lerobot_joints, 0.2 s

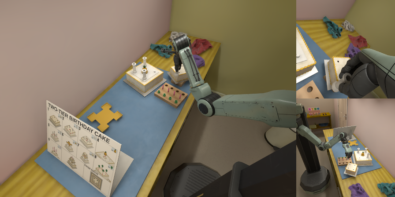R joints -60 37 94 -30 -107 35, 468 511 196, -3 -6 -100, 99 17 -4, 9, tips 20 39 148, 32 67 150, 8 68 149, -14 52 67. Torso joints 618. Base. Camera -319 293 790, 57 33 -75, 49 -87 -1
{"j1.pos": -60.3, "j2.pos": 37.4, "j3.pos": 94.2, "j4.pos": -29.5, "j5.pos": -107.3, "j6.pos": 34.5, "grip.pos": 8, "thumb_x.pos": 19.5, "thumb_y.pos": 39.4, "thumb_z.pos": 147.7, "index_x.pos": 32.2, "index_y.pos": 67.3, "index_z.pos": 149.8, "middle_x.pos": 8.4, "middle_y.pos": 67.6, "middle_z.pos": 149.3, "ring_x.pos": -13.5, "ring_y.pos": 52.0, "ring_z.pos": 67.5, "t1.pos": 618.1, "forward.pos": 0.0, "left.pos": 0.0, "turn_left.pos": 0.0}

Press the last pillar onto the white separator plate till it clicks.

{"j1.pos": -62.2, "j2.pos": 41.7, "j3.pos": 87.5, "j4.pos": -27.1, "j5.pos": -103.2, "j6.pos": 33.0, "grip.pos": 0, "thumb_x.pos": 22.4, "thumb_y.pos": 66.2, "thumb_z.pos": 137.4, "index_x.pos": 27.8, "index_y.pos": 52.6, "index_z.pos": 143.8, "middle_x.pos": 7.1, "middle_y.pos": 54.3, "middle_z.pos": 142.6, "ring_x.pos": -13.5, "ring_y.pos": 52.1, "ring_z.pos": 67.5, "t1.pos": 618.1, "forward.pos": 0.1, "left.pos": 0.0, "turn_left.pos": 0.0}
